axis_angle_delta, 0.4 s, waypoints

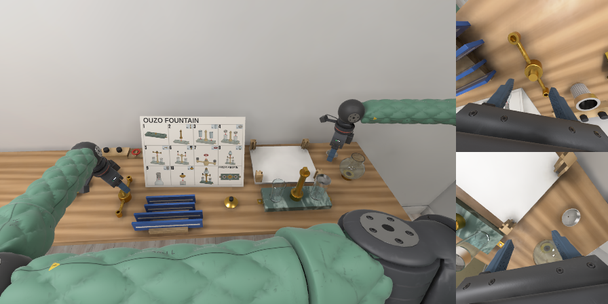R 661 73 129, -1 0 -100, 89 -45 0, 78. L 443 924 88, 22 -14 -97, 53 85 0, 72. Base. Camera -89 486 816, 72 3 -69, 7 -100 2

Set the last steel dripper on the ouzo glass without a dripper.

right position: 10.4 -5.8 -7.5; rotation: 0.00 -0.02 -1.00 10.1
left position: 0.0 0.0 0.0
base: 0.0 0.0 0.0
